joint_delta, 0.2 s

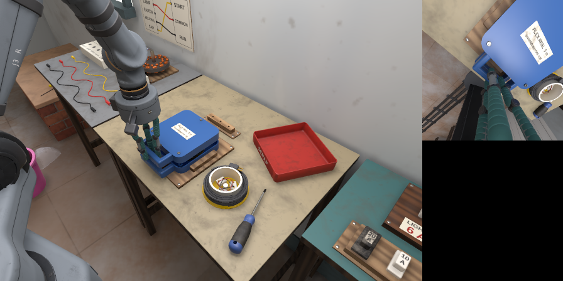R joints -44 45 36 120 -7 29 -76, 494 107 74, -1 0 -100, 93 -38 -1, 25. Torso joints 799. Base. Camera 106 -282 594, 65 33 -68, 42 -91 -4

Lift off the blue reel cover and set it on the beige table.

R500499488503496509500476
